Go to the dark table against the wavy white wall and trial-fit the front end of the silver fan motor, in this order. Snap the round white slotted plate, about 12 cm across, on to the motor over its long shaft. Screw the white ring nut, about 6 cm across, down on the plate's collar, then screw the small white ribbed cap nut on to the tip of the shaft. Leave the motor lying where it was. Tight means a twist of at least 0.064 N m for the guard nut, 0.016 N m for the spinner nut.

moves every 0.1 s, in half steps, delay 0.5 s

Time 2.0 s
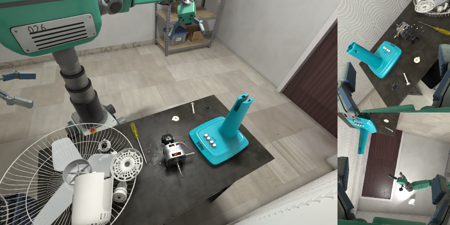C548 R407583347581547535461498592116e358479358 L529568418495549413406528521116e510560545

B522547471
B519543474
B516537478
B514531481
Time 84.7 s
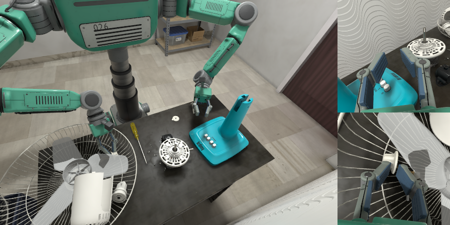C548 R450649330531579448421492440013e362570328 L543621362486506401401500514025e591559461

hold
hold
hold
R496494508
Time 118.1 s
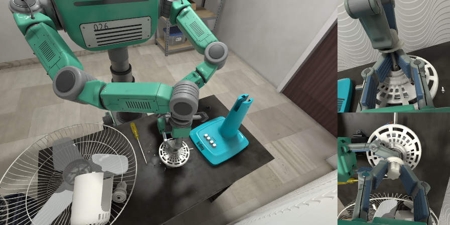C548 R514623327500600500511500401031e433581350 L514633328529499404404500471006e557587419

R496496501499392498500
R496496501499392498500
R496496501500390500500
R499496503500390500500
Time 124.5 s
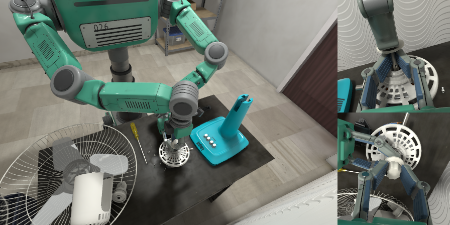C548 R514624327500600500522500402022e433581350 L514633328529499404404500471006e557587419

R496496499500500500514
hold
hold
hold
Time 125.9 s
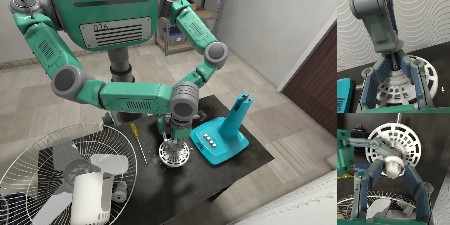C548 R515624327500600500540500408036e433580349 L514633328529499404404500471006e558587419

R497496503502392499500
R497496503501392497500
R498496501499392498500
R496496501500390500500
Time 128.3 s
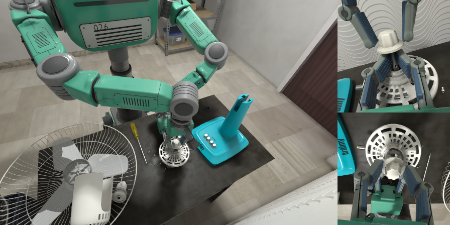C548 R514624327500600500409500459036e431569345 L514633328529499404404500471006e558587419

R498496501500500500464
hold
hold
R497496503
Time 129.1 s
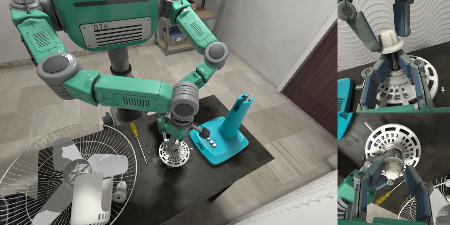C548 R514624327500600501439500421036e431569346 L514633328529499404404500471006e558588419

R496496501498584501500
R496496501500604500500
R496496501500608500500
R496496501498608501500
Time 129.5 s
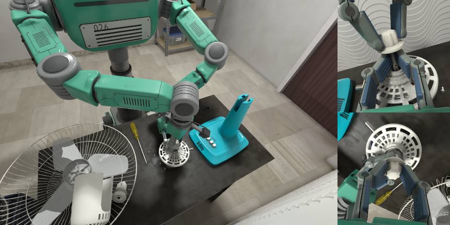C548 R514624327500600501437500422024e431569346 L514633328529500404404500471006e558587419

R499496503498608501500e505512509
R499496503500610500500
R499496503500610500500
R499496503500610500500
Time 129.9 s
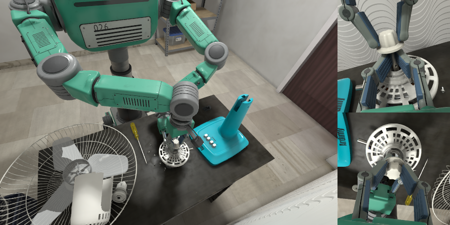C548 R514624327500600501402500479024e431569345 L514633328529500404404500471006e558587419

R501496502500608500500
R501496502499608498500
R501496502497608499500
R500498500498610501500e508512510
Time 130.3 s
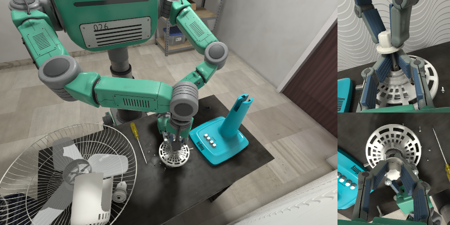C548 R514624327499600500416499555022e431571346 L514633328529500404404500471006e558587419

R502498499500608500500
R500498500497610499500
R500498500497608499500
R499498498499608498500
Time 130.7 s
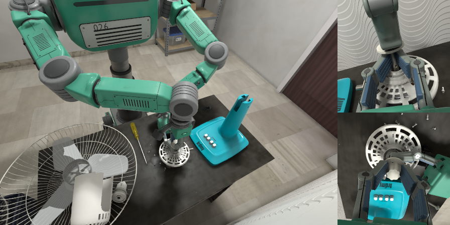C548 R514624327499600500480499598022e431572346 L515633328529500404404500471006e558587419

R501498497498610501500
R499498496498610501500e508510510
R499498496497610499500
R497498497497610499500
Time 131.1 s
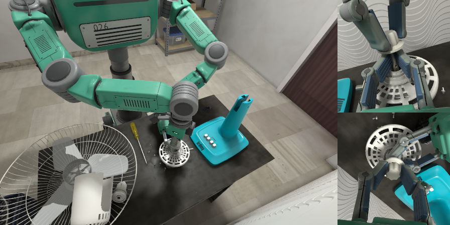C548 R514624328499600501556500583022e432574347 L515633328529500404404500471006e558587419

R496498495500608500500
R496498495500608500500
R496498495498610501500e508512510
R496498495498610501500
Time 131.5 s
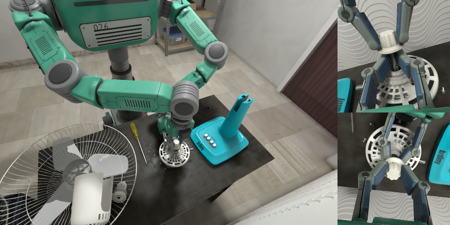C548 R514624328499600500598501518022e432576348 L515633328529500404404500471006e558587419

R494496496498604501500
R496496495498566501500
R494496496498528501500
hold
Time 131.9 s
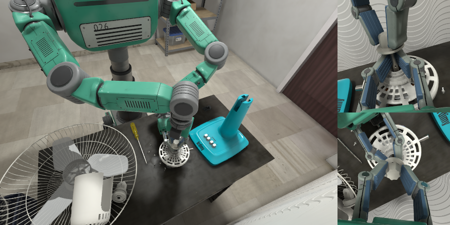C548 R515624328500600501582501443022e433578349 L514633328529499404404500471005e557587419

hold
R495496498498500501514 L499496504499496498540
L499498504499496498540
L499498504501498497540
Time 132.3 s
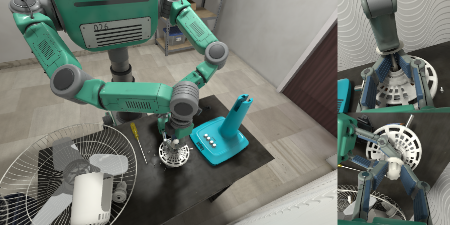C548 R515624328500600500547501412022e433580349 L514633328528500404404499472007e558587419

L496498506502500499540
R498498501 L499494503500498500536
hold
R496492501
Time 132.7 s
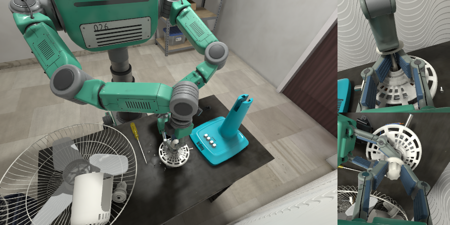C548 R514624327499600500546501411028e433580349 L514633328529499404404500471005e558587419

R496468501
R494442502
R482428504499494498500
R466430506497488497500e465472468
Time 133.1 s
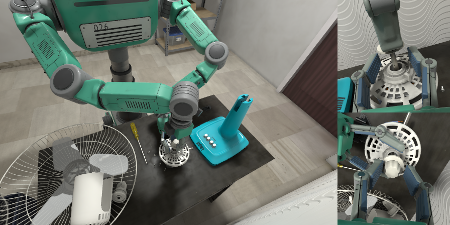C548 R514624327499600500546500411036e433579349 L514633328529500404404500471050e558587419

R441450507492478496500e430472449 L498498501
R420466508490470495500e403472439 L498496501
R408480510490466495500e395482445 L496488501
R409480512489464493500e396476453 L496480501499502498500
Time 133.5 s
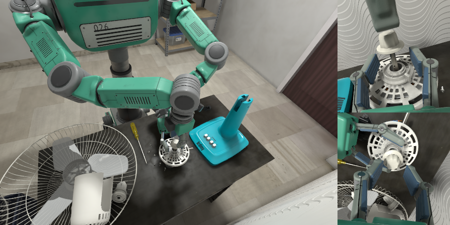C548 R513614327500600499547500412036e432576347 L514633328529500404404500471051e558587419

R411480513490464495500e397478463 L498476501
R410478511490464495500e401490472 L500474500500502500500
R410480511490464495500 L498474501
R410480511490466495500 L500476500500502500500
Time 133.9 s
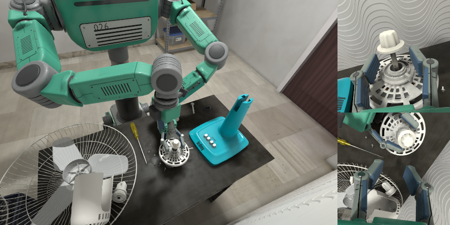C548 R499606328505600492563491423036e413571335 L514633328529500404404500471051e558587419

R411480513490466495500 L501474502
R419480512490468495500 L501476502
R448486508493478498500 L499484503
hold
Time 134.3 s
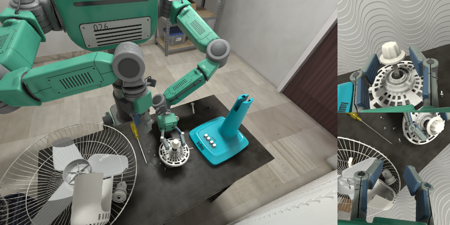C548 R480603330512598486580482443036e392568328 L514628328528500404404500472051e560584420

hold
L503498501498500501460
R501496502500500500500 L501496502500500500460
L499496503500500500460
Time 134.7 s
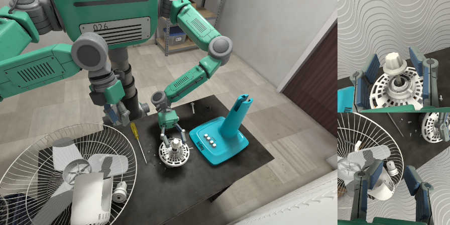C548 R464599332519597482589475462036e374566327 L514624328527500404404501473051e561581420

L501496502
R501498504 L501498504500500500460
L501498504500502500478
hold
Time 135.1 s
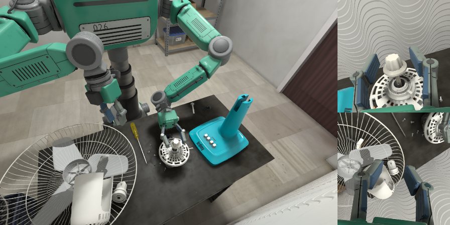C548 R464599332518597482590476463036e374566327 L514624328527500404404500473051e561582420

L499498503500500500500
hold
hold
hold
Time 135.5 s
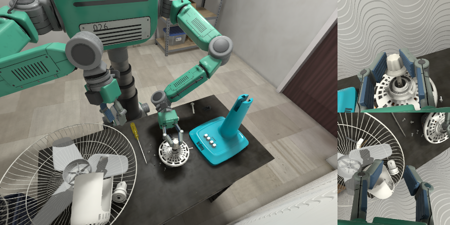C548 R464599332519597482590476463036e374566327 L514624328527500404404500473021e561581420

hold
hold
hold
hold
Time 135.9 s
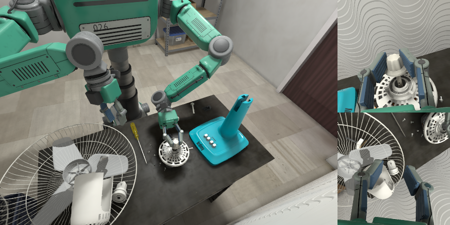C548 R464599332519597482590476463036e374566327 L514624328527500404404501473021e561581420

R503496501
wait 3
L505494483515500505500
L510490464531500508500
R501498502 L513492453538500510500
L513492453535500509500
L511496455535500509500
L513498453536500510500
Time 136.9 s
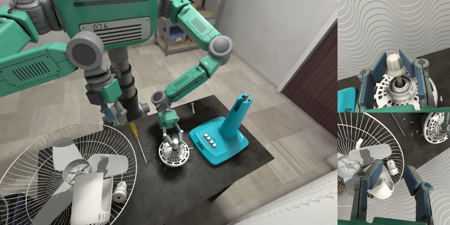C548 R465599332519597482590476463036e374566327 L514624328527501404404501473021e561580420

L513502455536500510500
L512504457535500509500
L510508458535500509500
L510510458535500509500
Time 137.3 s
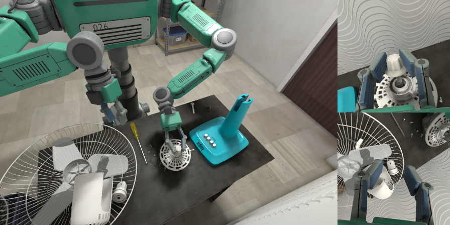C548 R465599332519597482590476463036e374566327 L517623318526528408404501473021e561570417

L513512459536498510500
L510514464536498510500
L506516481534498511500
L499520498533500509500
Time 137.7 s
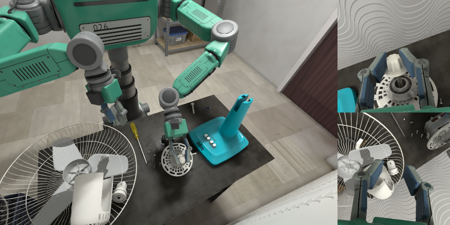C548 R465599332519597482590476463036e374566327 L520625308523554419404501473021e556562412

L497526514533500509500
L494530519533500509500
L498528513531498508500
L499524509526500508500
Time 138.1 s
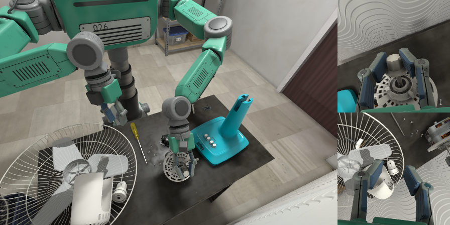C548 R465599332519597483590476463036e374566327 L522629299519575437404501473021e546559406

L500514506517500505500
hold
hold
hold
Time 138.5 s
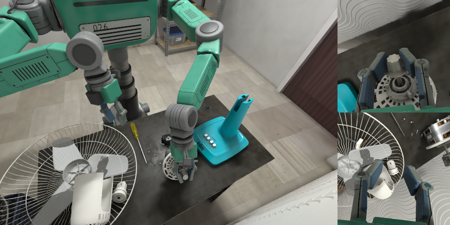C548 R465599332519597482590476463036e374566327 L522634300512590457404500473020e538564402

L499494504
L498498501499500498512
hold
L499494503
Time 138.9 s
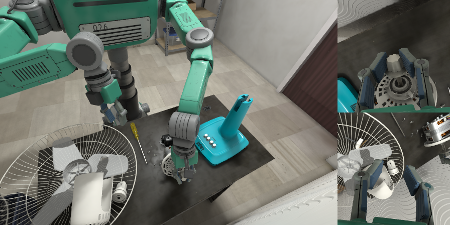C548 R465599332519597483590476463036e374566327 L522638300509594466404500473020e533567401

hold
L502494506
L501484508
L498470513
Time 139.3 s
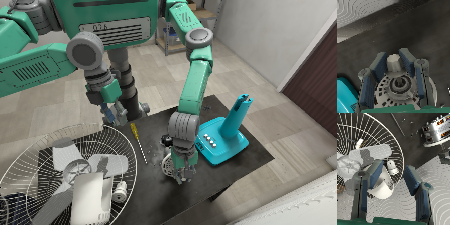C548 R465599332519597482590476463036e374566327 L521638300510594466404501473020e531567400

L499460520
L496456525500500500509
L491452535
L488446549501500502518
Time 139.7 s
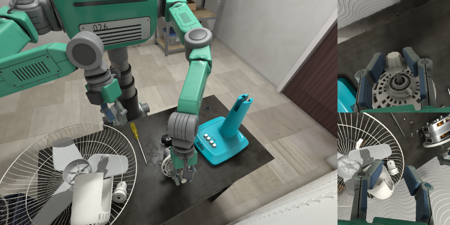C548 R465599332519597482590476463036e374566327 L521637300510594466404501473033e532566400

L485440559
L485438563500500500510
L485440563
L485444559
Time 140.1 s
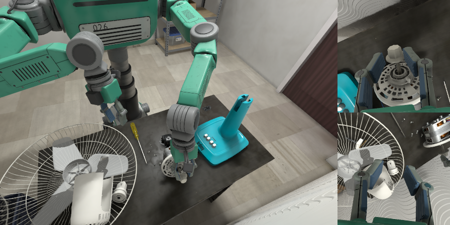C548 R465599332519597483590476463036e374566327 L520629303510593466404501473033e540559403

L491464539
L497486516
hold
hold
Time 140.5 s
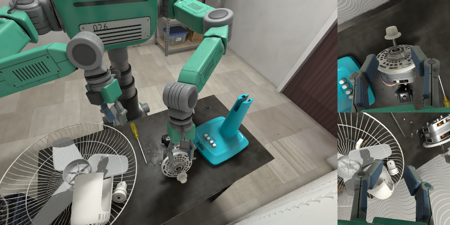C548 R465599332519597483590476463036e374566327 L517618315510593465404501473060e551548409

hold
hold
L501496504
L502496506
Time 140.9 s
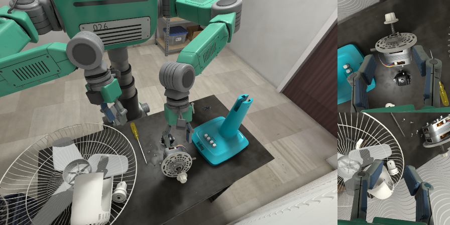C548 R465599332519597482590476463036e374566327 L515612321510593466404501473060e553545411

hold
hold
hold
hold
hold
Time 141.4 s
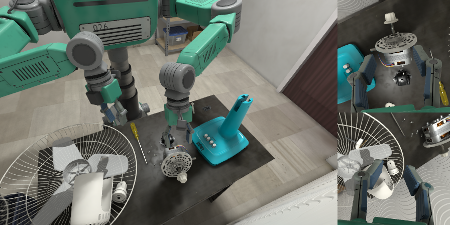C548 R465599332519597483590476463036e374566327 L515612321510594466404501473061e553545411

hold
hold
hold
hold
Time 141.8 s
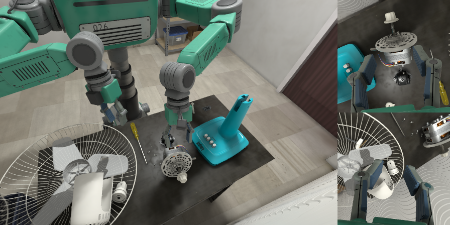C548 R465599332519597483590476463036e374566327 L515612321510594466404501473060e554544411

hold
hold
hold
hold
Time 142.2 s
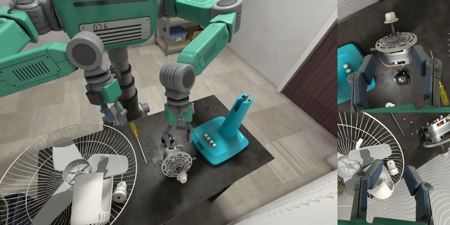C548 R465599332519597483590476463036e374566327 L515612321510594466404501473060e554545411

done
